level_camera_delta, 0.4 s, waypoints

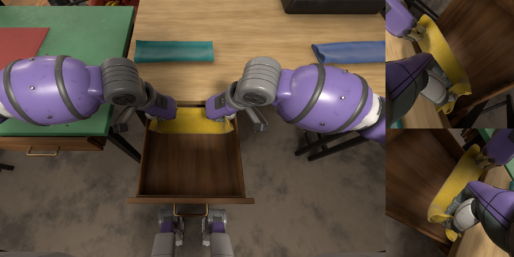R 102 473 248, 38 90 23, -93 37 9, 5, tips 15 35 125, 21 54 126, 3 54 125, -12 48 122. L -111 473 248, -38 90 23, -92 -37 -10, 5, tips 15 -32 125, 17 -52 126, 5 -52 127, -12 -47 122. Base. Head 0 66. Camera 1285, 0 91 41, 100 0 0

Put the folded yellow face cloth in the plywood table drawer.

R500511500501500499495t502524490i500487494m501493497r500500499 L500510500501500501495t503475491i503516494m500509496r499500499 B500500500
